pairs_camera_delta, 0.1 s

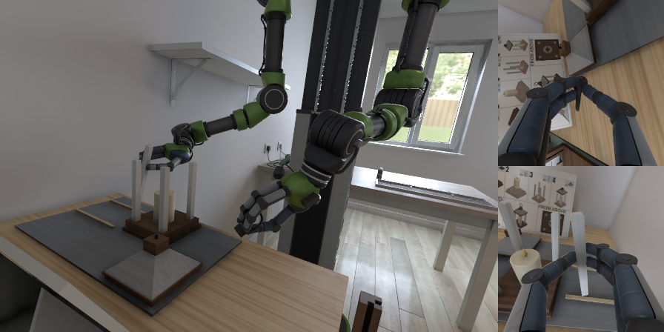R -281 -4 665, -48 32 -82, -84 -44 32, 7, tips 0 -13 144, 12 12 146, -12 12 146. L 3 111 460, -83 54 -13, 38 73 57, 5, tips 0 10 145, 12 -12 148, -12 -11 147. Base. Camera 314, 11 -97 -20

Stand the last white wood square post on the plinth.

R: position x=+44 y=-8 z=-9 rotation rx=-7.3 ry=+6.9 rz=-7.1 grip=-7 thumb thumb_x=+0 thumb_y=+26 thumb_z=-14 index index_x=+0 index_y=-25 index_z=-14 middle middle_x=+0 middle_y=-24 middle_z=-13 | L: position x=-2 y=+0 z=+9 rotation rx=-5.7 ry=+11.4 rz=+1.4 grip=-5 thumb thumb_x=+0 thumb_y=-30 thumb_z=-19 index index_x=+0 index_y=+27 index_z=-15 middle middle_x=+0 middle_y=+26 middle_z=-14 | base forward=+0 left=+0 turn_left=+0.0
